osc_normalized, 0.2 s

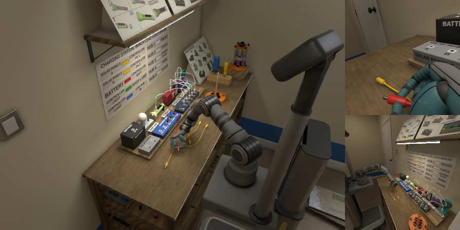R 423 -95 37, -43 69 -58, 85 53 0, 3, tips 15 26 91, 16 44 93, 5 38 55. Base. Camera 16 789 1002, 36 -72 -60, -90 -44 0

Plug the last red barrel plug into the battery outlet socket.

[0.001, 0.000, 0.076, 0.000, 0.000, 0.000, 1.00, -0.002, 0.000, 0.000, 0.000, 0.000, 0.001, -0.001, 0.001, -0.008, 0.000, 0.000, 0.000]
